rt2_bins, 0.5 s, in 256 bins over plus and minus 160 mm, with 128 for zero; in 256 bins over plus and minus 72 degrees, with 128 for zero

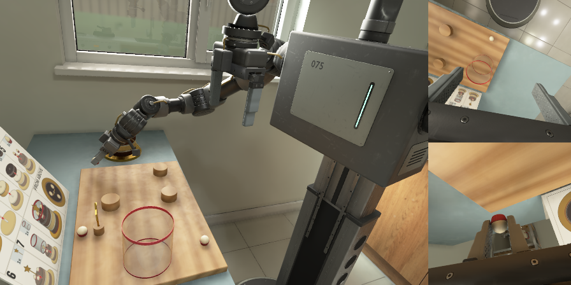R 568 -567 84, 58 -29 -77, 45 89 0, 25. L 383 -53 449, 0 0 -100, 0 100 0, 110. Base. Camera 695 352 615, -52 -74 -43, -84 52 12

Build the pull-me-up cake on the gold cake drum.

0 83 56 157 128 128 111 200 128 128 128 128 128 128 0 128 128 128
